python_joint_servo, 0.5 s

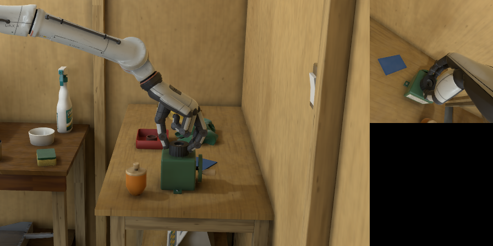R joints -4 13 97 -28 41 17, 713 25 128, 0 1 -100, 97 -24 -1, 49, tips 21 31 176, 34 102 178, 8 101 178, -14 60 79, -31 60 72. Torso joints 369. Camera 399 -1622 726, 19 93 -30, 98 -19 3
arm.servo_j([-0.062, 0.234, 1.687, -0.480, 0.720, 0.305])
arm.gripper.move(0.049)
arm.move_thumb(0.021, 0.031, 0.176)
arm.move_index(0.034, 0.102, 0.178)
arm.move_middle(0.008, 0.101, 0.178)
arm.move_ring(-0.014, 0.060, 0.079)
arm.move_little(-0.031, 0.060, 0.072)
torso.move(0.369)

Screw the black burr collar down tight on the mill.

arm.servo_j([-0.209, 0.364, 1.512, -1.016, 1.245, 1.057])
arm.gripper.move(0.035)
arm.move_thumb(0.023, 0.051, 0.172)
arm.move_index(0.033, 0.092, 0.176)
arm.move_middle(0.009, 0.091, 0.175)
arm.move_ring(-0.015, 0.061, 0.079)
arm.move_little(-0.031, 0.059, 0.073)
